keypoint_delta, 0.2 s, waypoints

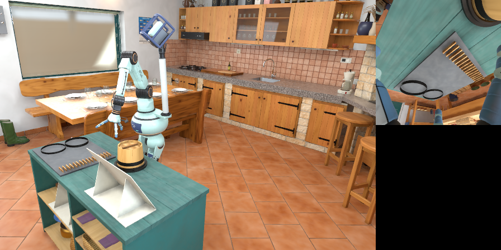R -545 727 1814, -25 96 -10, -44 -20 -87, 142, tips 0 -108 127, 96 55 129, -96 55 129. Base. Camera 897, 1 34 94, 100 -3 0

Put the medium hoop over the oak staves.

R443495532511508479509491484t500499499i500500500m500500500
